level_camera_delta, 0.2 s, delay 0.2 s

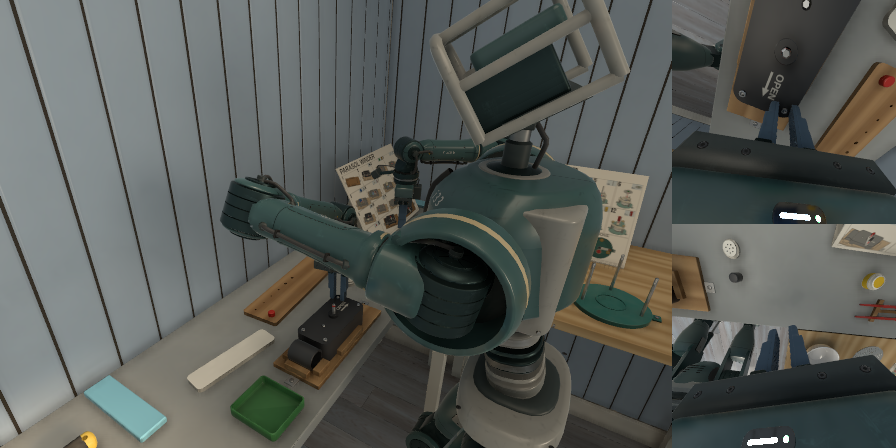R 192 466 1000, 0 100 0, 22 0 98, 15. L 11 567 794, 0 100 0, -94 0 35, 16. Base. Camera 1494, 0 43 90, 100 -1 0

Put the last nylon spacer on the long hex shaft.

R484505509499488498509 L499479498500498500499
